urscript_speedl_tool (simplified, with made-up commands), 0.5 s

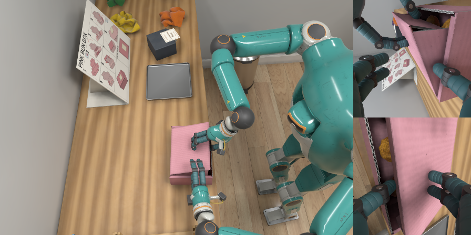R 41 1015 522, -53 85 2, -85 -53 2, 43, tips 0 -31 146, 12 30 147, -12 30 146. L 8 995 419, -13 27 95, -11 95 -28, 61, tips 0 38 144, 12 -40 146, -12 -40 147. Base. Camera 1115, -5 84 54, 100 5 0

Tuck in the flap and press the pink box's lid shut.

right: speedl(in_tool([0.001, -0.003, 0.003, 0.03, 0.01, 0.01]), a=5)
right: rq_move(198)
right: set_thumb([0.000, 0.002, -0.001])
right: set_index([0.000, -0.003, -0.002])
right: set_middle([0.000, -0.002, 0.001])
left: speedl(in_tool([0.000, 0.000, 0.000, 0.00, 0.00, 0.00]), a=5)
left: rq_move(53)
left: set_thumb([0.000, 0.000, 0.000])
left: set_index([0.000, 0.000, 0.000])
left: set_middle([0.000, 0.000, 0.000])
set_base([0.000, 0.000, 0.000])
